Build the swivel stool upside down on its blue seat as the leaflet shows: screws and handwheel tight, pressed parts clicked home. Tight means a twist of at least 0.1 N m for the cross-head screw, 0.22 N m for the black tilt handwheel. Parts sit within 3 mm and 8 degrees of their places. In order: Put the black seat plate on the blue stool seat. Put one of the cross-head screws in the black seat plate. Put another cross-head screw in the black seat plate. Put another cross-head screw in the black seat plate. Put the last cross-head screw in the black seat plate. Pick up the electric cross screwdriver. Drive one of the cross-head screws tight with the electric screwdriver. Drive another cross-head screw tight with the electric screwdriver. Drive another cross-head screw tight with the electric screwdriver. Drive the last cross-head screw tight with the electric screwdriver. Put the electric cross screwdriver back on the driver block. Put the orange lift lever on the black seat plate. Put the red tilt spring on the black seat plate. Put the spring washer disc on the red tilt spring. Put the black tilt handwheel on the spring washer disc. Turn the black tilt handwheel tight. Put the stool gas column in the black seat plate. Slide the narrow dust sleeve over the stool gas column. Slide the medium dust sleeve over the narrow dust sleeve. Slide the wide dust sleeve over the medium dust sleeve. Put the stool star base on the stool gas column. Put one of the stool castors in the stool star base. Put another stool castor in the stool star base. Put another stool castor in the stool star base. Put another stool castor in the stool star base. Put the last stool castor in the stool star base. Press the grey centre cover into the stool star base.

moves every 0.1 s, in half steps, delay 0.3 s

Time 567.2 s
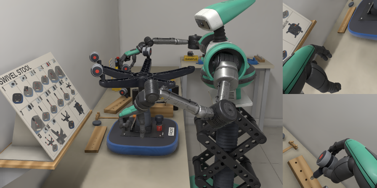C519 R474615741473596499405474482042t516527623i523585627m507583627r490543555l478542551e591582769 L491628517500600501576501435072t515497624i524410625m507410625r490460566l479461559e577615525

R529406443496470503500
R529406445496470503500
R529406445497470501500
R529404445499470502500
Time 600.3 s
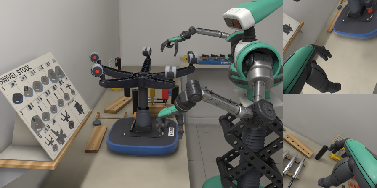C519 R546602778468595498407469519080t515499625i524594626m506595625r490541566l479539560e666577763 L527628515500600501576501435072t515497624i524410625m507410625r490460566l479461559e614615522

hold
B501499503
B504497512
B508495526
B512492539
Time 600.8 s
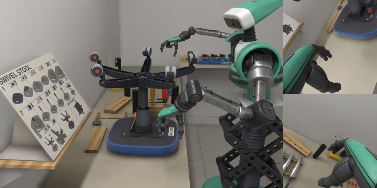C519 R546602780468595500407469521080t515499625i524594626m506595625r490541566l479539560e666577764 L527628515499600501576501435072t515497624i524410625m507410625r490460566l479461559e614615522

B515489551
B518487560
B521487568
B523486573
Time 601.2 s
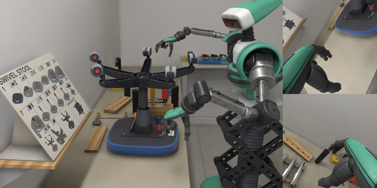C519 R533601774468595498406469514080t515499625i524594626m506595625r490541566l479539560e654577767 L533628509499600501580501440072t515497624i524410625m507410625r490460566l479461559e619615522

B523485576
B523485576
B523486573
B521487567
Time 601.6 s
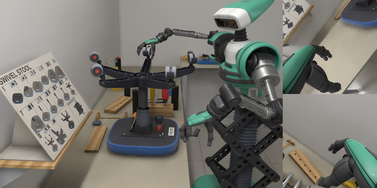C519 R500602755469595491405469496080t515499625i524594626m506595625r490541566l479539560e620577772 L552628495499600500590501457072t515497624i524410625m507410625r490460566l479461559e634615525

B518488560
B515490550
B512492539
B507494526
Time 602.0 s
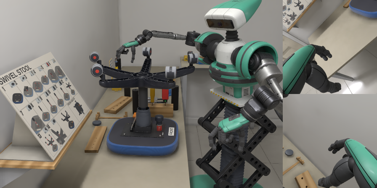C519 R469602727472595485408469475080t515499625i524594626m506595625r490541566l479539560e583577769 L576628484499600500598501478072t515497624i524410625m507410625r490460566l479461559e649615531

B503497512
hold
hold
hold
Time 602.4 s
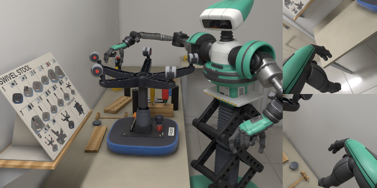C519 R454602708474595482412469464080t515499625i524594626m506595625r490541566l479539560e562577764 L590628480499600500599501490072t515497624i524410625m507410625r490460566l479461559e658615536

hold
hold
hold
hold
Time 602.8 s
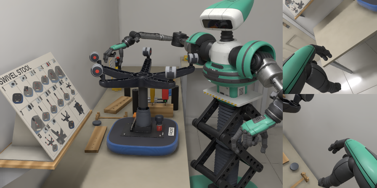C519 R454602707474595482412469464080t515499625i524594626m506595625r490541566l479539560e562577764 L591628480499600500600501490072t515497624i524410625m507410625r490460566l479461559e658615536

R495516493502504496500
R487536485503508493500
R477560474506512487500
R470578466508516484500
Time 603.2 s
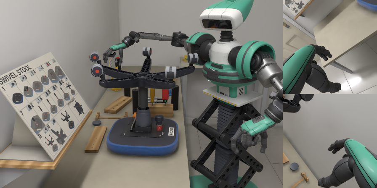C519 R454602708474595482412469464080t515499625i524594626m506595625r490541566l479539560e562577764 L591628480499600500600501490072t515497624i524410625m507410625r490460566l479461559e658615536

R467590462510518483500
R466594459510520483500
R466594459510522483500
R464594459510520483500
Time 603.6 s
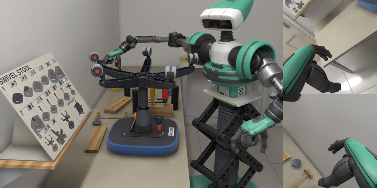C519 R450614703481597487407478470080t515499625i524594626m506595625r490541566l479539560e553577760 L591628480499600500600501490072t515497624i524410625m507410625r490460566l479461559e658615536

R464596459510520483500
R466596459510520483500
R466596459510518485500e436528429
R466594459508512488500
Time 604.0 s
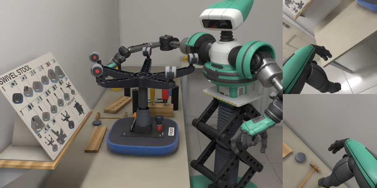C519 R443634694493600496402493483080t515499625i524594626m506595625r490541566l479539560e538581751 L591628480499600500600501490072t515497624i524410625m507410625r490460566l479461559e658615536

R466592459502500496500
R469594463498490504500
R472586466497484507500
R476574471496484509500
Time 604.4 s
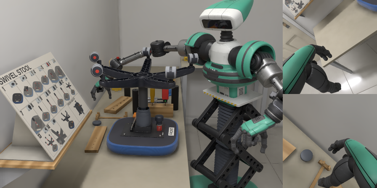C519 R436655686505600503400506496080t515499625i524594626m506595625r490541566l479539560e524588736 L591628480499600500600501490072t515497624i524410625m507410625r490460566l479461559e658615536

R482554478497490507500
R488536488497494505500
R494516495498496504500
R498504499
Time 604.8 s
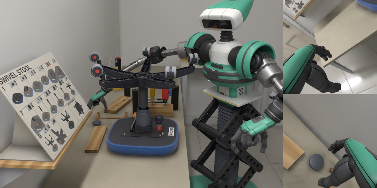C519 R430673678502600501401503487080t515499625i524594626m506595625r490541566l479539560e519596725 L591628480499600500600501490072t515497624i524410625m507410625r490460566l479461559e658615536

hold
hold
R498512499t500502500i500498500m500497500
R497526501t500504500i500496500m500495500
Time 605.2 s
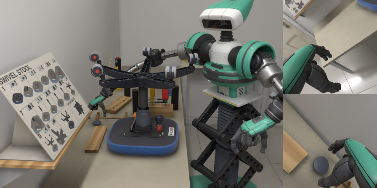C519 R428678676500600500401500484080t515499625i524594626m506595625r490541566l479539560e519599722 L591628480499600500600501490072t515497624i524410625m507410625r490460566l479461559e658615536

R498534499t500504500i500496500m500495500
R498532499t500501500i501500500m500499500
R500528500t500511500i500495500m500494500r500500499l500501499
R500520500t500501500i500498500m500499500r501500500l500501500
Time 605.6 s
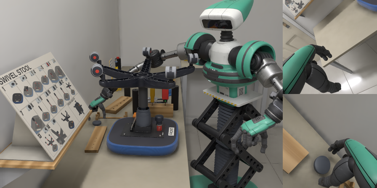C519 R427682676500600500401500484074t515502625i523592625m506591625r490541566l479539560e519600721 L591628480499600500600501490072t515497624i524410625m507410625r490460566l479461559e658615536

R500512500t500508500i499496500m500495500r500500499l500500499
Rt500497500i500501500m500502500r500500501l501500500
hold
Rl500500501
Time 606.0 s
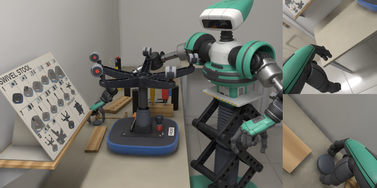C519 R427687676500600500401500484065t515508625i524588626m506587625r490541566l478539559e518603718 L591628480499600500600501490072t515497624i524410625m507410625r490460566l479461559e658615536

Rt500502500i500498500m500497500
R499500502i500496500m500495500
R500502500i500496500
Rt500503500i500496500m500495500
R500502500t500503500i500495500m500495500
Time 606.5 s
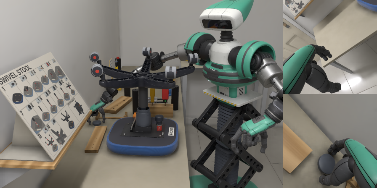C519 R427688676500600500401500484067t515506625i524589626m506588625r490540566l479539560e518604718 L591628480499600500600501490072t515497624i524410625m507410625r490460566l479461559e658615536

Rm500495500
Rt500503500i500495500m500495500
Rt500503500i500495500m500495500
Rt500504500i500495500m500495500
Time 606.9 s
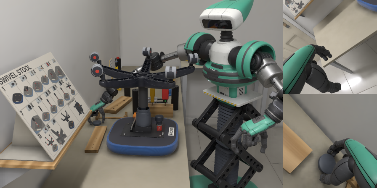C519 R427688676500600500401500484057t515510625i524583626m506582625r490541566l478539560e518604717 L591628480499600500600501490072t515497624i524410625m507410625r490460566l479461559e658615536

Rt500499500i500495500m500501500
Rt500505499i500498499m500498499r500500499
Rt501520497i499492499m500492498r500500497l501500498
Rt502534493i499486497m500485496
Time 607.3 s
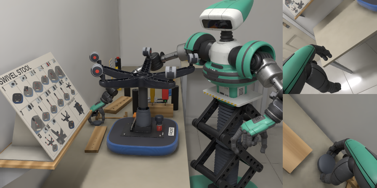C519 R427688676500600500401500484051t515511625i524578626m506577625r490541566l478539560e518604717 L591628480499600500600501490072t515497624i524410625m507410625r490460566l479461559e658615536

Rt503536491i498483497m500483495r500500497l501500497
Rt503536490i498480496m499481494r500500497l501500497
Rm499480494r500500497
Rr500500497l501500498
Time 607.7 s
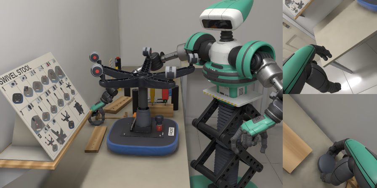C519 R427688676500600500401500484047t515514624i524577625m506576625r490540564l479539558e518604717 L591628480499600500600501490072t515497624i524410625m507410625r490460566l479461559e658615536

Rt502536490m500481494r500500497l500500498
hold
R500498500r500501497l500500498
R500488500
R502474501r500501498l500501498
